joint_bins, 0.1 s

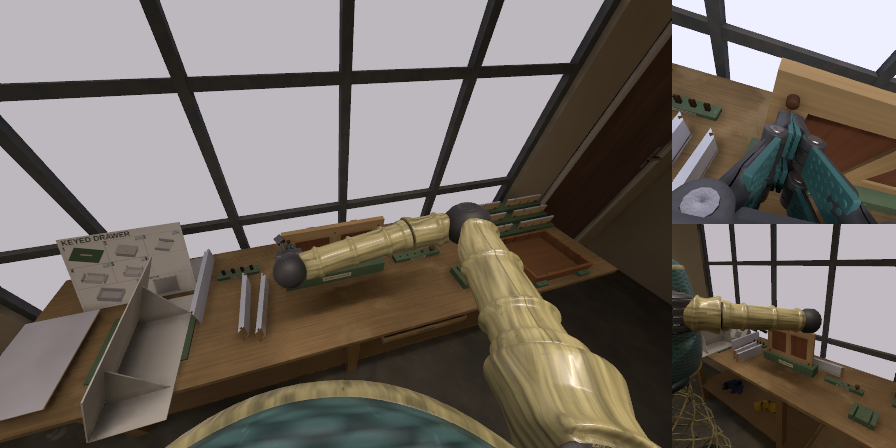R joints 81 23 79 122 20 87 98, 684 114 1079, 81 14 -57, 17 -99 0, 0. Torso joints 822. Base. Head -5 41. Camera 134 -7 1679, 75 -6 -66, -8 -100 0

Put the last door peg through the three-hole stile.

129 128 129 134 129 134 130 0 128 128 128 128 128 128
